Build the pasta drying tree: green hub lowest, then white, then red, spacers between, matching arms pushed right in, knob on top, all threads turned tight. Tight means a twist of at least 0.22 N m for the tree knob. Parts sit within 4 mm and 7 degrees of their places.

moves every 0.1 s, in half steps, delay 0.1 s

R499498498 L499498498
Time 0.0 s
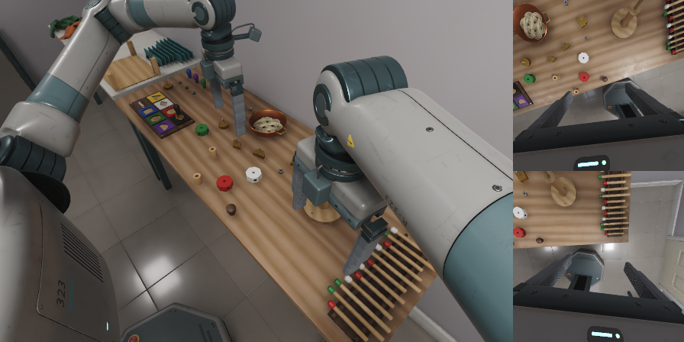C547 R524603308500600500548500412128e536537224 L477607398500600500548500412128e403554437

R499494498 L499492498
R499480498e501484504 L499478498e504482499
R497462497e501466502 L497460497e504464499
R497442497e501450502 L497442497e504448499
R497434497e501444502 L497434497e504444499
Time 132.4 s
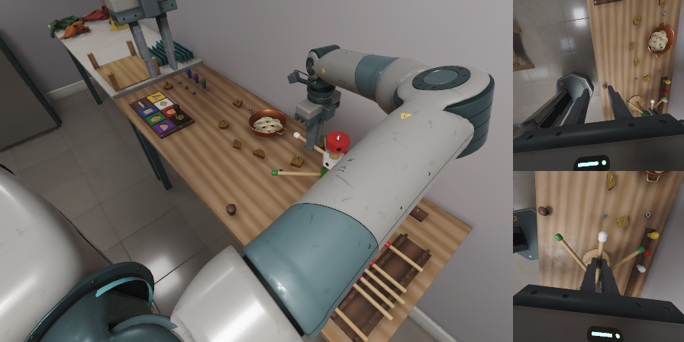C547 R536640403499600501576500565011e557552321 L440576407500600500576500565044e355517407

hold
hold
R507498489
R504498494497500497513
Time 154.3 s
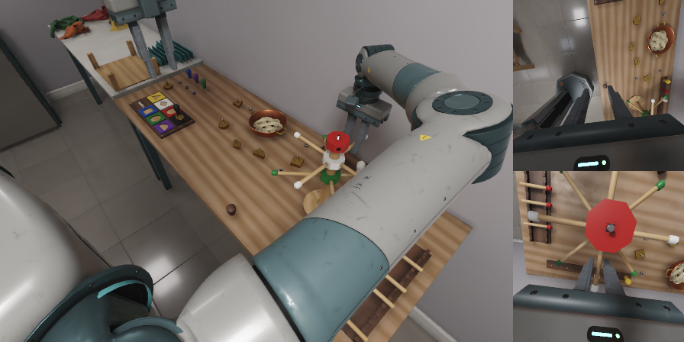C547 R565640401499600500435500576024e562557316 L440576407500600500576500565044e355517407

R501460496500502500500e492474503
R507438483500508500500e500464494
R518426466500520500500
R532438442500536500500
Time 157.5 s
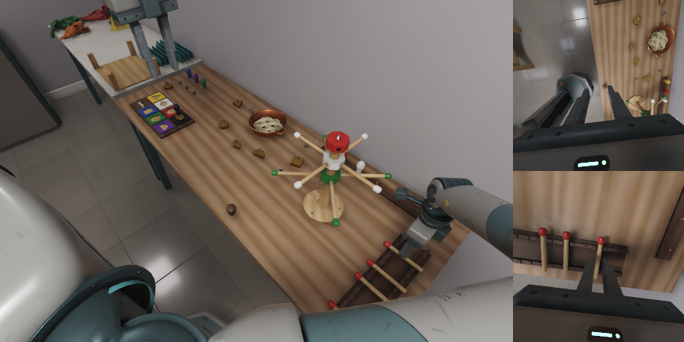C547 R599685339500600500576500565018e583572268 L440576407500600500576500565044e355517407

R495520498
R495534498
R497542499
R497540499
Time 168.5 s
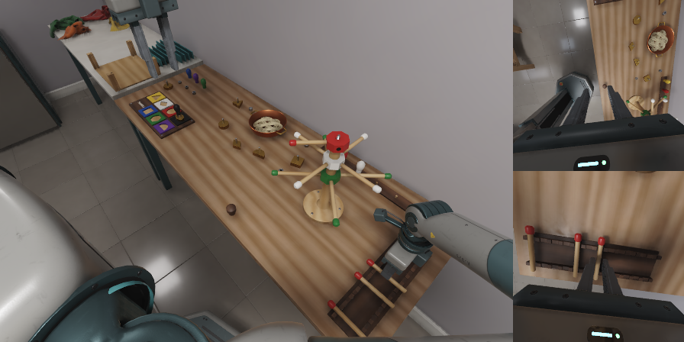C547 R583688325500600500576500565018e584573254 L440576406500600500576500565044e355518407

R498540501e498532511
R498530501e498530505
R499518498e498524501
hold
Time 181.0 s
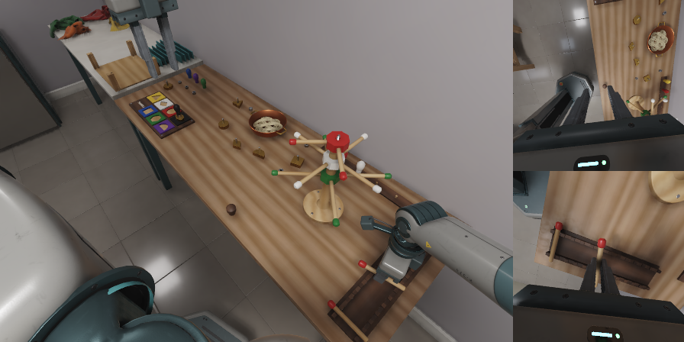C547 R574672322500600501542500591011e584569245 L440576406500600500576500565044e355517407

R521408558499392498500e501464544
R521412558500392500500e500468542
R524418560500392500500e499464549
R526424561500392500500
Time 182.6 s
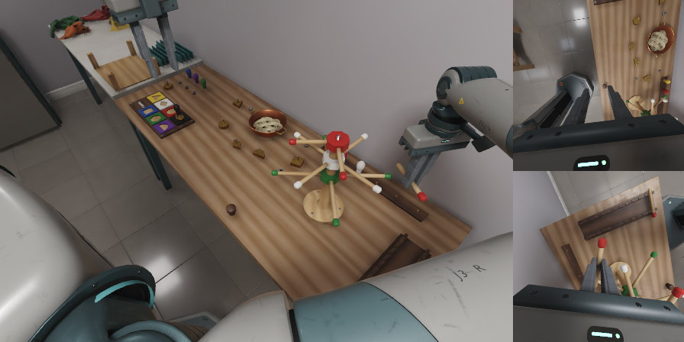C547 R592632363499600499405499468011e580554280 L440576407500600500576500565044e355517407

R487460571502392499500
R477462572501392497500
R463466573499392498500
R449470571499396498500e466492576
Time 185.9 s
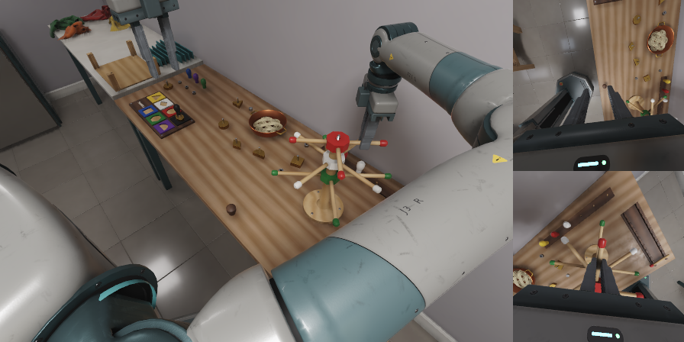C547 R567624386501600500492500400011e571551301 L441576407500600500576500565044e355517407

R492498496501498502513
R494498496
hold
hold
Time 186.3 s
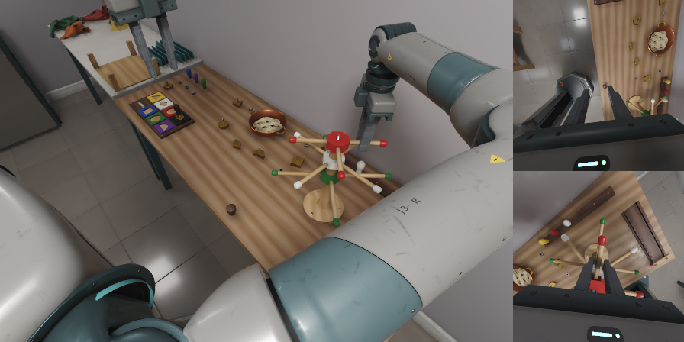C547 R565624386501600500493500400024e571551301 L440576407500600500576500565044e355517407

R504498499
R501480497
R498458494
R492436473500506500500
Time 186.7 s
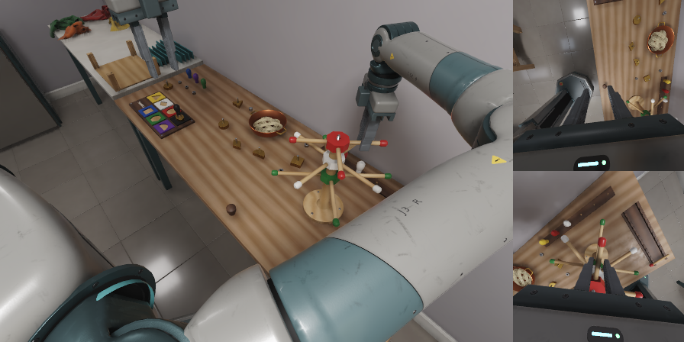C547 R566622386500600500493500400024e571550300 L440576407500600500576500565044e355517407

R487430447500514500500
R483448411500524500500e526468429
R479478382500534500497e535480402
R476522358498542501500e541500383
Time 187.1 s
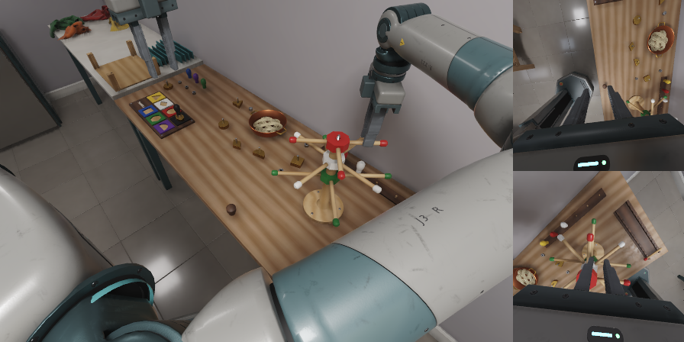C547 R564613375501600500482501402021e575545290 L440576407500600500576500565044e355517407

R474556346499548503500
R472582344499550503500
R470598347499550503500
R470610351499546503500
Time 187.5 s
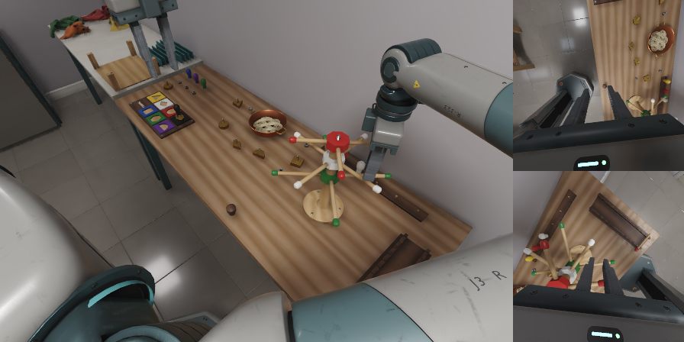C547 R560624351501600500456501410021e582550268 L440576407500600500576500565044e355517407

R471614355499542503497e518558385
R470618358499536503500e511560390
R470620362498532501500e506558394
R468622365498528501500e500562400
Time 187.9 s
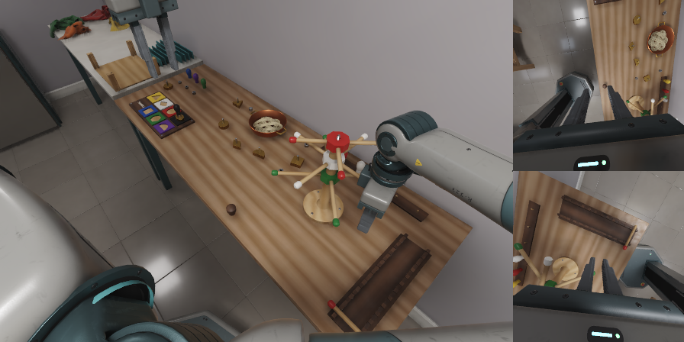C547 R556646325500600500436500423018e584559249 L440576406500600500576500565044e355517407

R470626369500524500500e494560407
R470628375500522500500
R472632380500520500500
R475630396501516502500
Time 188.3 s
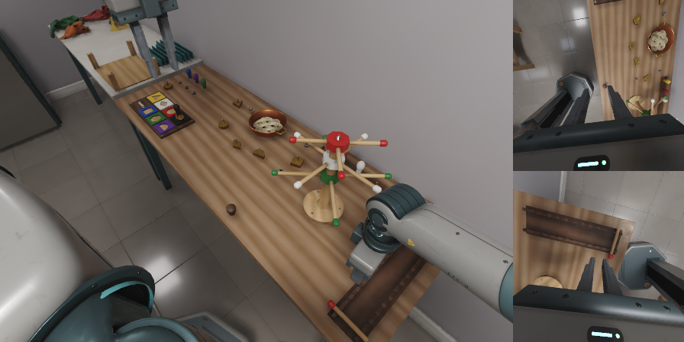C547 R552667305500600500427500432018e583569234 L440576406500600500576500565044e355517407

R480624416501514502500
R486602443
R491576469e500522506
R495544487
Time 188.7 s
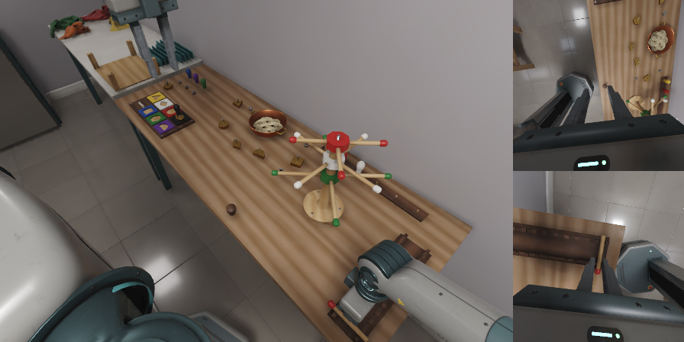C547 R550684296499600500424500435018e582576228 L440576406500600500576500565044e355517407

R496522495
hold
R497500499
hold
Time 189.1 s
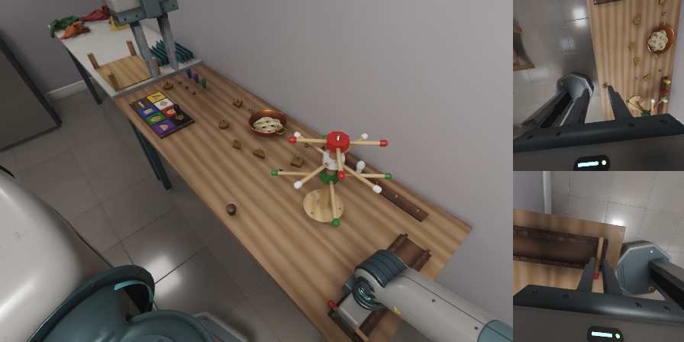C547 R550686296500600500424500435018e582576229 L440576406500600500576500565044e356517407

hold
hold
hold
R498498501
hold
R496498501
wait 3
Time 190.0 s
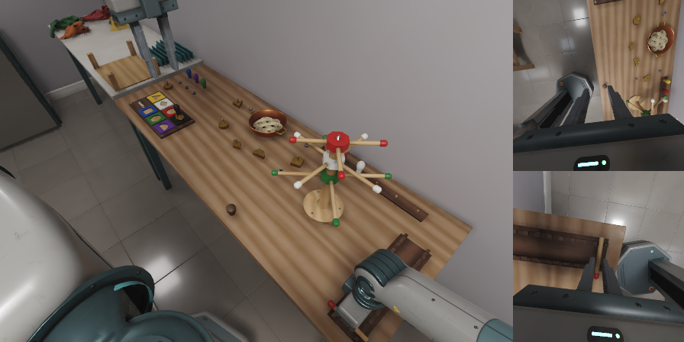C547 R549686296500600500424500435018e582576230 L440576407500600500576500565044e355517407

R497508499
R497520499
R497534499499502498500
R498542501
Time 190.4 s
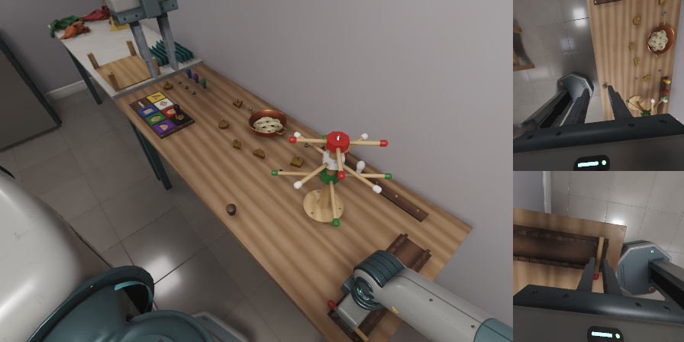C547 R549688296500600500424500435018e582577231 L440576406500600500576500565044e355517407

R497540499
R500530500
R497518499
hold
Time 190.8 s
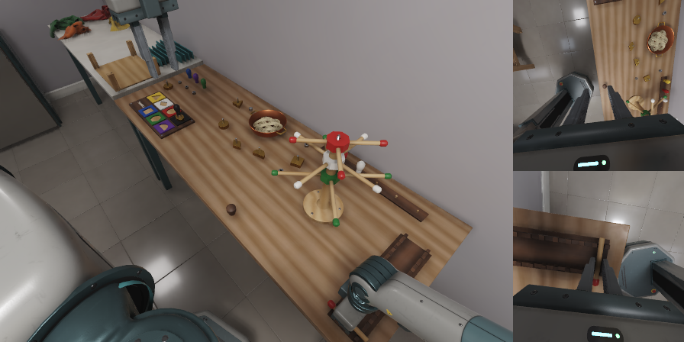C547 R549694297500600499423500436018e582580234 L440576407500600500576500565044e355517407

hold
R497498499500500500482
hold
hold
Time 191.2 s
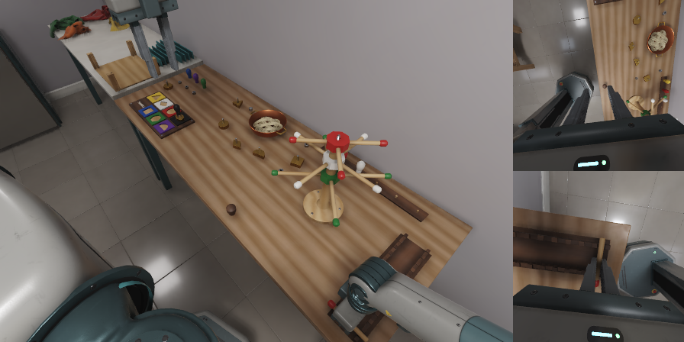C547 R549694296500600499423500436011e582580234 L440576407500600500576500565044e355517407

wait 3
R499480498
R501458502
R505424515
R512396534500502500500e504456492
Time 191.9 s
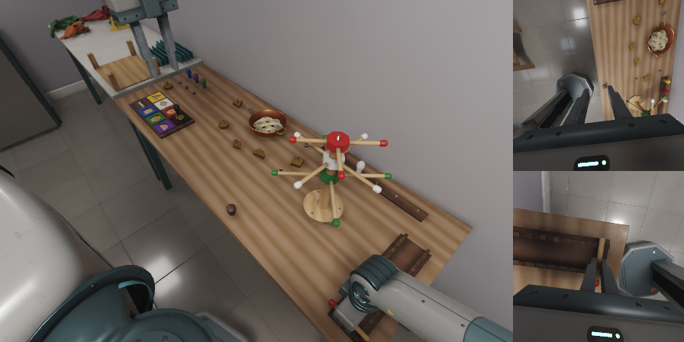C547 R550687298500600500423500436011e582578232 L440576406500600500576500565044e355517407

R520372556
R528360573500504500500
R533356586500506500500
R538356593500506500500
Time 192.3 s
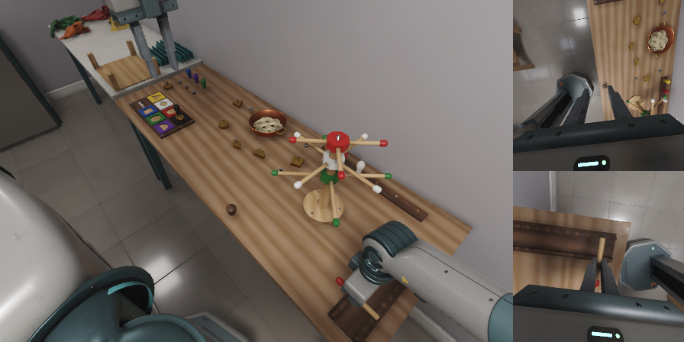C547 R554668307500600500422500437011e583570234 L440576407500600500576500565044e356517407

R538360599500506500500e507442572
R536364606500508500500
R534368613499508498500
R531374621499510498500
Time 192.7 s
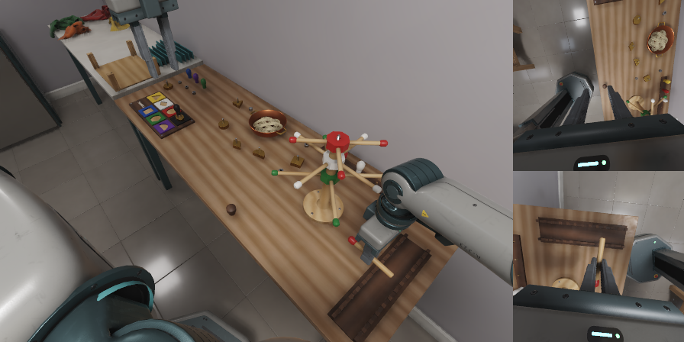C547 R561646324500600500419500441011e584561245 L440576407500600500576500565044e356517407

R527382628499510498500
R523392636500510500500e488444626
R520400644502512499500e480444633
R517408649502514499500e472448640
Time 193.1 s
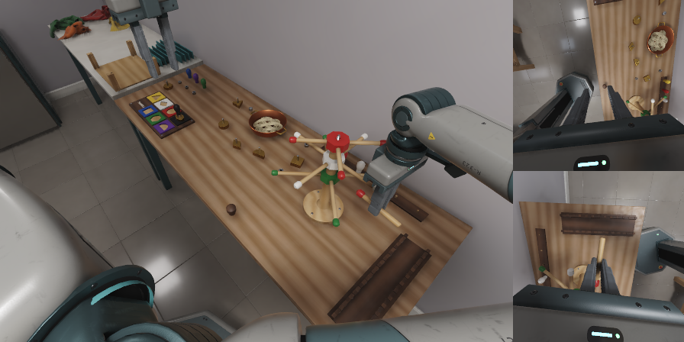C547 R565627349500600499416499446011e583552263 L440576407500600500576500565044e355517407

R513416655502514499500e462456650
R508426659501514497500
R506436664501516497500
R502444665501518497500
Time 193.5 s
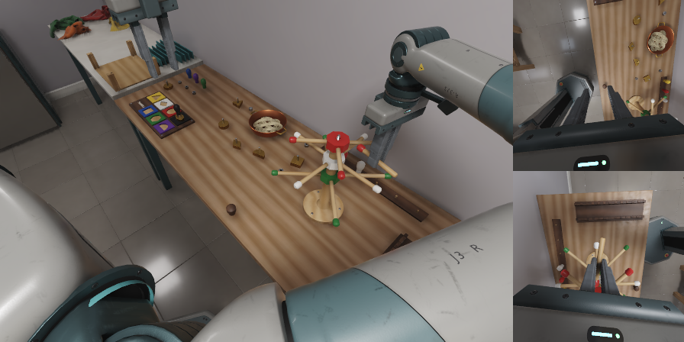C547 R567616371499600499412499453011e576545287 L440576407500600500576500565044e355517407

R495452668501522497500
R488462668501528497500
R475482662501536497500
R463502651503542497500
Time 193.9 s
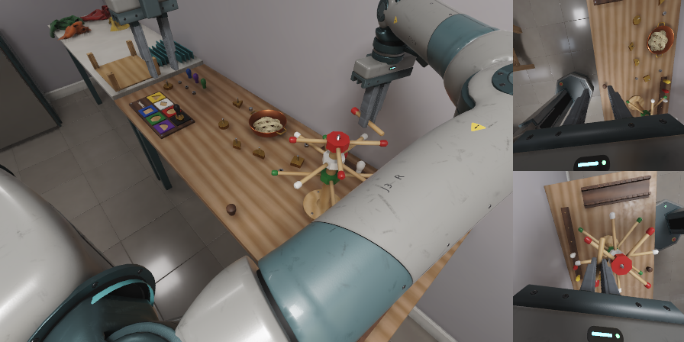C547 R566610399499600498406498466011e561544314 L440576407500600500576500565044e355517407

R445532626503550497500
R435558598503556497500
R434570552501554497500
R444570510501546497500
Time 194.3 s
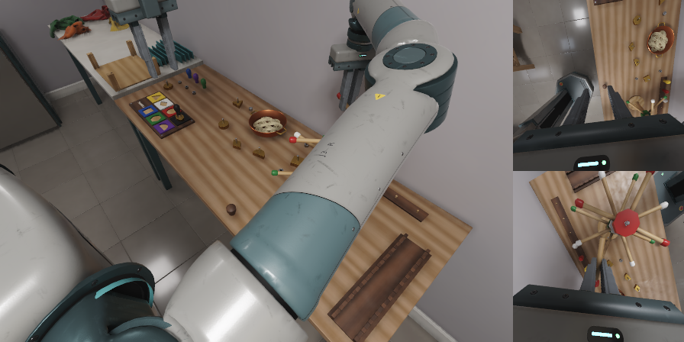C547 R556616417500600499400500494011e546550332 L440576407500600500576500565044e355517407

R462552477502530499500
R479534459e535504473
R489516464501508502500
hold
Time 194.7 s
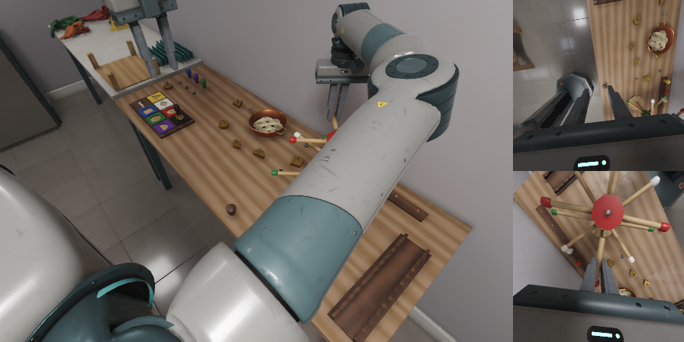C547 R551624412500600500400500508011e551551328 L440576406500600500576500565044e355517407

hold
R499500496
hold
hold
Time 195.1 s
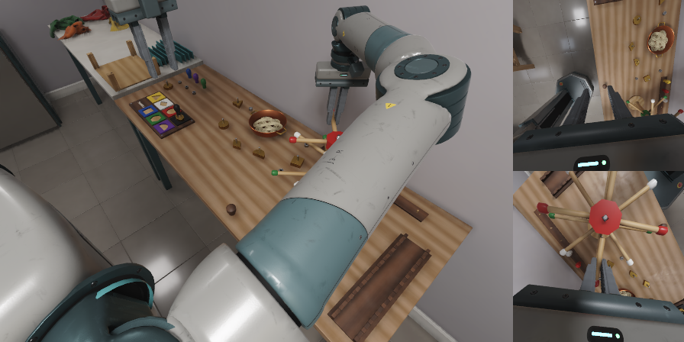C547 R551624412500600499400500508011e552550327 L440576407500600500576500565044e355517407

hold
hold
R502498493
hold
R502498493
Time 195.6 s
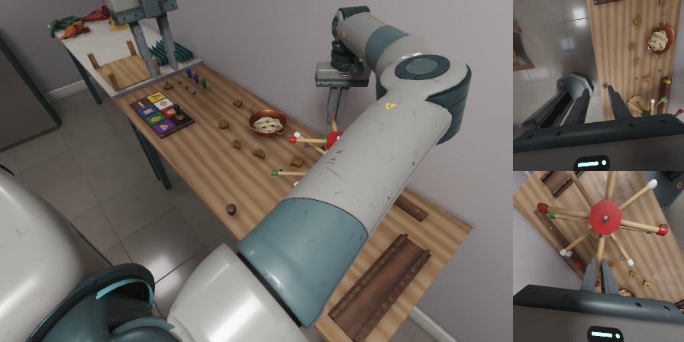C547 R551624412500600499400500508011e552550327 L440576407500600500576500565044e355517407

hold
hold
hold
R498498494500498500500
R499500492
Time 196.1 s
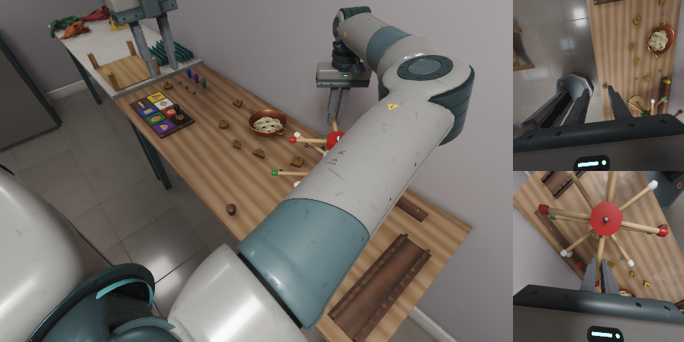C547 R551624411500600499400500508011e552550326 L440576407500600500576500565044e355517407

R499500485
R498498484
R498498477
R497498474
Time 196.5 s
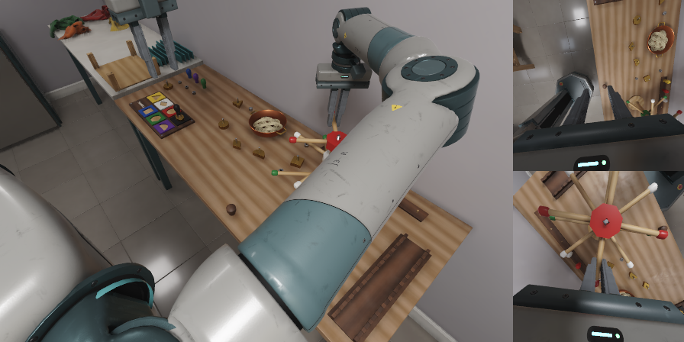C547 R551624410500600499400500507011e554550324 L440576407500600500576500565044e355517407

R499498467
R497498461
R498498458
R497498461
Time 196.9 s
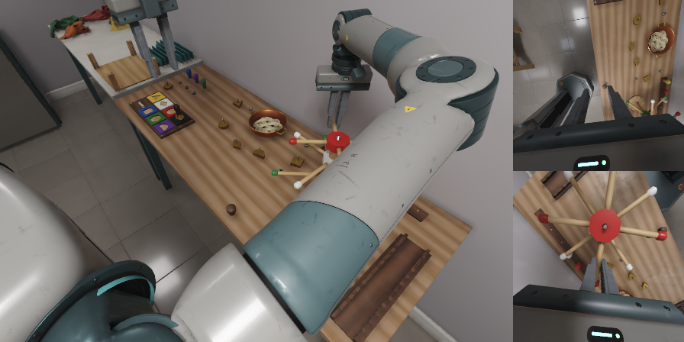C547 R551624407500600501400500507011e558549320 L440577408500600499576500565044e355517407

R497498469
hold
R500500481
hold
